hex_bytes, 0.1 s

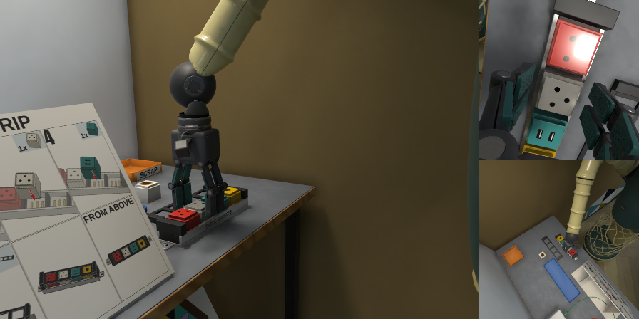R -87 282 808, 1 100 0, -86 0 50, 66. Camera 1114, 0 24 97, 100 2 0

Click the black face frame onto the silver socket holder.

7AA85978180180080F469
